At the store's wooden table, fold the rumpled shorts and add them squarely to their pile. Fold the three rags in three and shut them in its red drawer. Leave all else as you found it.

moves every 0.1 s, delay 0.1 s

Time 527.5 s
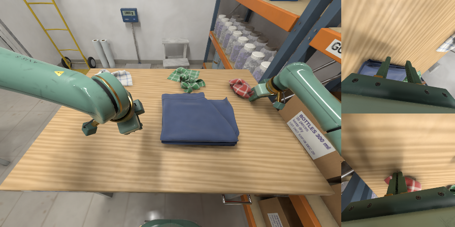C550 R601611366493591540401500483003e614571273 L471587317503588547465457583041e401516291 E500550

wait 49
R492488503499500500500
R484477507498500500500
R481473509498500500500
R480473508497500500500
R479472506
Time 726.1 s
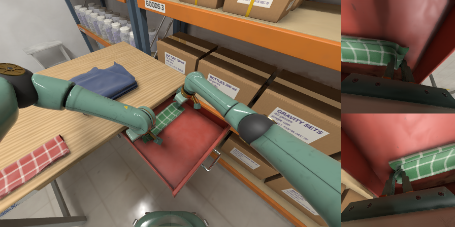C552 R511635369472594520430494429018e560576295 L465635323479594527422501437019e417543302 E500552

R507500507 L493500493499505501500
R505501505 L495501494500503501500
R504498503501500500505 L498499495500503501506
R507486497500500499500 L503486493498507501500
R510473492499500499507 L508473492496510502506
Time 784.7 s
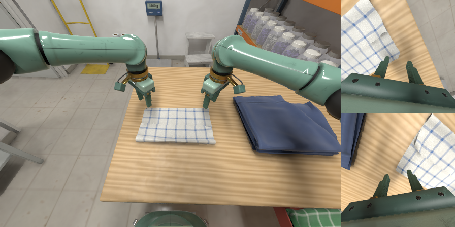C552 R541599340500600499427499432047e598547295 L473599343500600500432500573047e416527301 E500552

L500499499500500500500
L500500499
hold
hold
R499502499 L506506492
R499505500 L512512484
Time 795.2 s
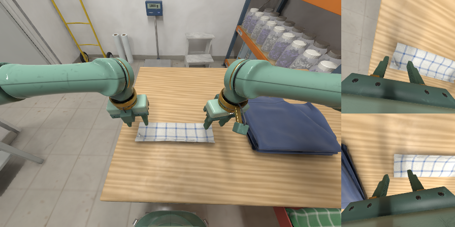C552 R539598313494599509400495494050e611543287 L471598314506599508600494500050e397541293 E500552

R499500500500510501500 L501500500501503500500
hold
hold
R500501499 L512507497
R499503498 L524514494
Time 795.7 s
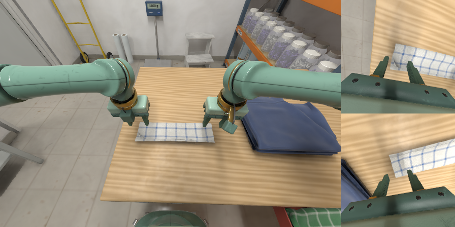C552 R538598313494599509400494503050e611543287 L472598314506599509600494497050e398541293 E500552

R499504498 L529516493
R499504498 L526515493
R499504499 L514515493
R500504499 L503514494
R500504499 L494509493
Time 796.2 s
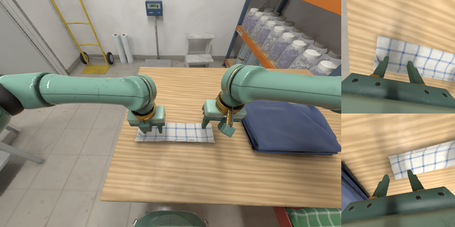C552 R538600312494599509400494503050e610544287 L483607311506599509600494497050e408546298 E500552

R500504499 L490503491
R500504500 L488501490
R500503500 L489501490
R499502499 L493501494
R500502499 L497501498
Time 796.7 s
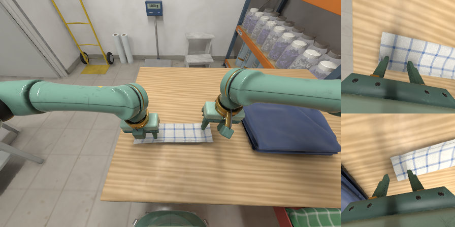C552 R538602312494599509400494503050e611546287 L478609306506599509600494497050e403548296 E500552

L499502499
R500501500 L499501499
R499502500 L497494501
R500503499 L494488505
R500503499 L488488514
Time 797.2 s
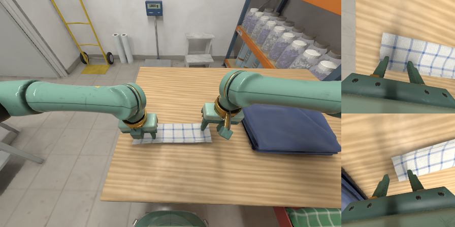C552 R538604312494599509400494503050e610547287 L477607307506599509600494497050e401547295 E500552

R500503499 L484491521
R500502500 L488496515
L496499505
L500499501500500500500
L500499500
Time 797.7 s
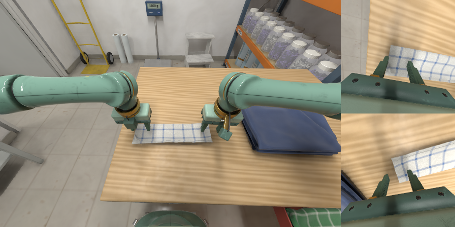C552 R538605312494599509400494503050e610547287 L472605313506599509600494497050e398545293 E500552

hold
R499500499 L499500498
R495501499500498500500 L495502495500498500500
R492504499500496500500 L492505492500496500500
R494513499500497500500e496513501 L494512494500497500500
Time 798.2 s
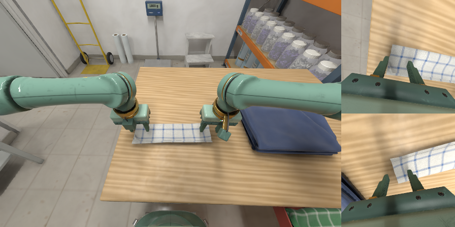C552 R536606312494599509400494500050e609548288 L470606312506599509600494500050e396546292 E500552

R498519499500499500491 L498517498500499500491
R499513500 L502513500
R497504499500500500491 L503504500500500500487
R495501499 L504502499
R496501500500500500490 L504502499500500500491
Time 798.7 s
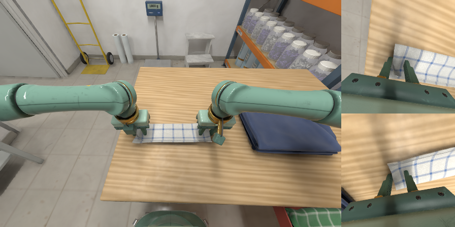C552 R535611312494599509400494499032e608552288 L470611311506599509600494501032e396549292 E500552

R496501500 L505502500
R496501500500500500492 L504502500500500500490
R496501500 L505502500
R496501500500500500494 L504502499500500500495
R497501500 L503502499
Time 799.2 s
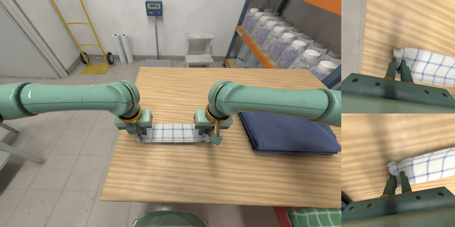C552 R532611312494599509400494499011e606552289 L473611311507599509600493501009e398549293 E500552

R498501500500500500495 L503502500
R497501499500500500495 L503502500
hold
hold
R499502500 L501502499
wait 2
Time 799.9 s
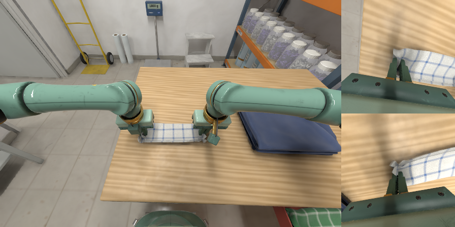C552 R531611312494599509400494499004e605552290 L474611311506599509600493501009e400549293 E500552

hold
R500483500 L501484498500499500500
R500466499500498500500 L501467494500498500500
R500461496500494500500 L501462484500494500495
R500465492500490500500 L502465474500491501500
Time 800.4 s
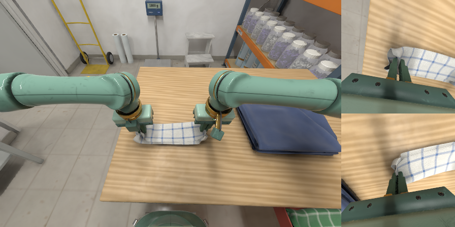C552 R531599311493599508400494495004e605545291 L474600308506599509600493506005e399541294 E500552

R500467492500489500500 L503466470500489501500
R500470493500490500500 L503469472500490500500
R500481495500494500500 L501481482499494500500
hold
hold
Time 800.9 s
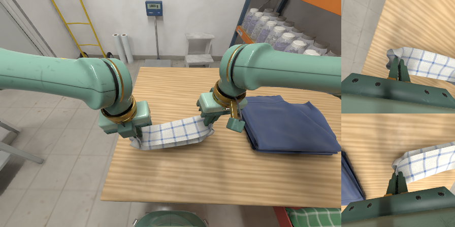C552 R531588308492599508402494481004e606537291 L475588297504599510598494519004e400529295 E500552

hold
hold
hold
hold
B499499498
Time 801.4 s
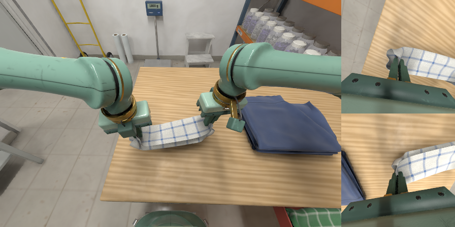C552 R531588308492599508402494481004e606537291 L475588297504599510598494519004e400529295 E500552

B496495491
B492489480
L502499498 B487483469
B482477460
B478472452
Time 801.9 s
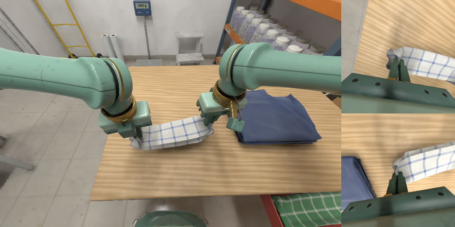C552 R531588308492599507402494481004e604537293 L475588297505599509598494519004e398529294 E500552

B475469444
B471465437
B469462431
B467460428
B465459425
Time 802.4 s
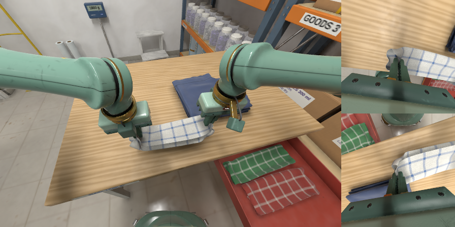C552 R531588308492599507402494481004e601537296 L475588297504599509598494520004e395529293 E500552

B466459425
B466459426
B467461429
B469463432
B472466438
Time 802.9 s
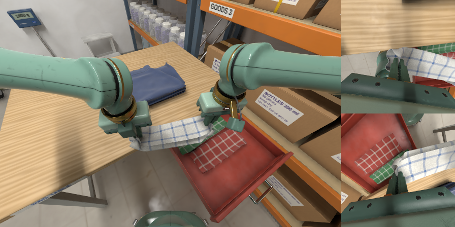C552 R531588308492599507402493481004e601537295 L475588297504599509598494520004e396529293 E500552

B475469445
B479473452
B483478461
B487484471
B492490482
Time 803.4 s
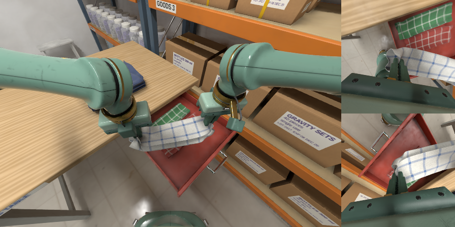C552 R531588308492599508402493481004e604537293 L475588297504599510598494520004e398529294 E500552

hold
hold
hold
hold
hold
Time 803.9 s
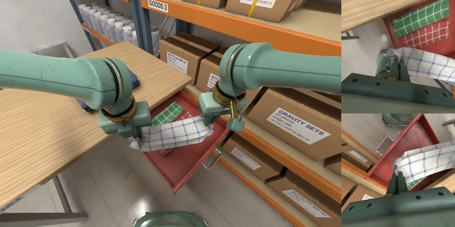C552 R531588308492599508402494481004e606537291 L475588297504599510598494520004e401529295 E500552

hold
hold
hold
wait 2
R506504509500494500500 L511504498500494500500
R513508518500488500500 L522508496500489500500
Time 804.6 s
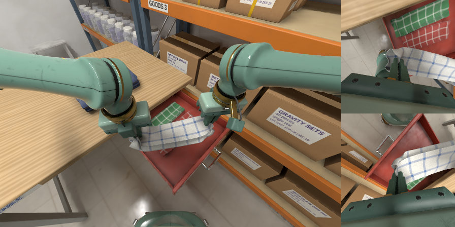C552 R531588308492599508402494481004e606537291 L475588297504599510598494520004e400529295 E500552

R517510521500486500500 L526509496500487500500
R517510521500486500500 L526509496500486500500
R515510521500487500500 L525509496501486500500
R515511521501487500500 L525511495501487500500
R514519520501485500500 L528518493500485500500
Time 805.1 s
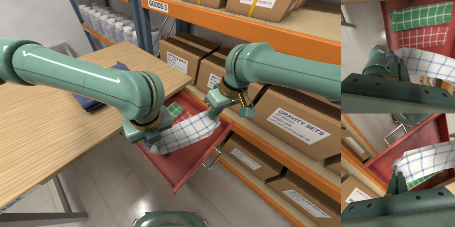C552 R539593319490599505410493457004e610544288 L488593295501599510590494543004e417528302 E500552

R513527518500483500500 L531527491500484500500
R512531517501483500500 L532531491500483499500
R511529516501485500500 L530528491500484499500
R506517509501490500500 L518517494500490499500
L506505497
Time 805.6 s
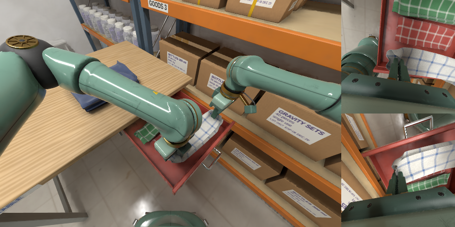C552 R546607330489599501427493432004e610554285 L504607291498599510573495568004e439533305 E500552

R499499500 L500500499
hold
hold
hold
hold
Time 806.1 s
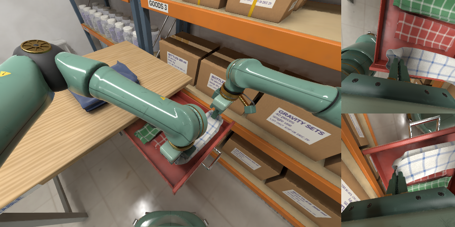C552 R547609330489599502429494430004e610555285 L506608291498599510572494570004e440535305 E500552

R500510500 L500510500
R500521500 L500521500e501520500
R500525501 L500525500e501523499
R500524501 L500525500e500520499
R500524500 L500524500e501519498
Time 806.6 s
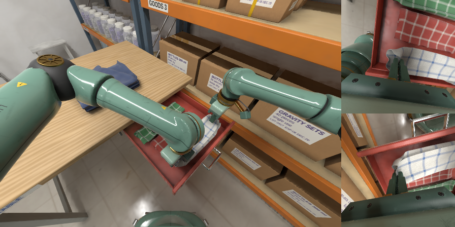C552 R547619331489599502429493430004e609560284 L506619291498599510572494570004e441543305 E500552

R500525500 L499525501e501521497
R501524500 L500524500
R501523500 L500523499501499500500
R501522500 L500523498
R501521499 L499521498500500500500
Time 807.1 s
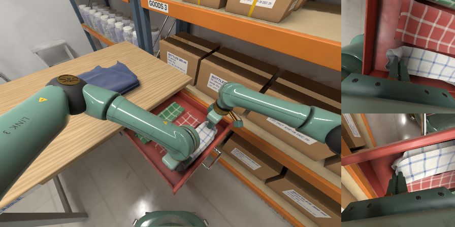C552 R547631331489599502429493430004e607566283 L506631291498599511571494570004e441552304 E500552

R501513500 L500512499
L500504499
hold
hold
L499500500
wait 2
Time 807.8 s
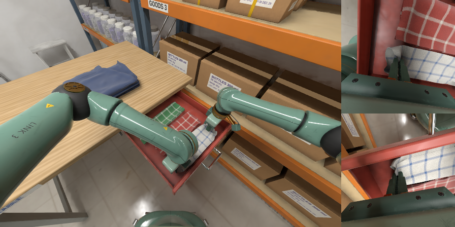C552 R547636331489599502429494430004e606569282 L506636291498599510571494570004e442556303 E500552

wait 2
R500499500500500500505 L499499500500500500514
R500498500500500500513 L499499500500500500513
L500498500
R501498500 L500498499
R503499503 L497498496
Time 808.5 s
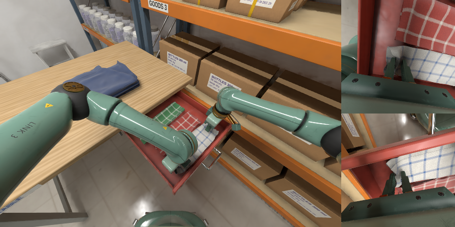C552 R547635331489599502429494430017e606569282 L506635291498599510571494570017e441556303 E500552

R506499505 L494499494
R507499506 L493500493
R507499507 L493500493
R506500507 L492500493
R506500506 L493500493
